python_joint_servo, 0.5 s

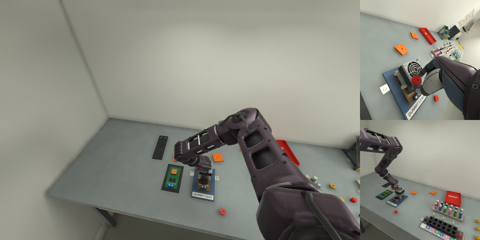R joints 79 36 -127 86 67 -81 163, 445 -287 108, 0 0 -100, -18 -98 0, 11, tips 12 22 104, 12 55 106, 6 37 59, -8 34 53, -17 33 48. Torso joints 879. Base. Camera 128 -37 758, 69 -30 -66, -41 -91 0
arm.servo_j([1.375, 0.634, -2.223, 1.506, 1.171, -1.411, 2.853])
arm.gripper.move(0.011)
arm.move_thumb(0.012, 0.022, 0.104)
arm.move_index(0.012, 0.055, 0.106)
arm.move_middle(0.006, 0.037, 0.059)
arm.move_ring(-0.008, 0.034, 0.053)
arm.move_little(-0.017, 0.033, 0.048)
torso.move(0.879)
base.move(0.000, 0.000, 0.000)

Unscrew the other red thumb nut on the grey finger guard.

arm.servo_j([1.339, 0.907, -2.239, 1.836, 0.416, -1.135, 2.265])
arm.gripper.move(0.000)
arm.move_thumb(0.014, 0.029, 0.102)
arm.move_index(0.014, 0.048, 0.104)
arm.move_middle(0.006, 0.037, 0.055)
arm.move_ring(-0.008, 0.034, 0.051)
arm.move_little(-0.018, 0.033, 0.046)
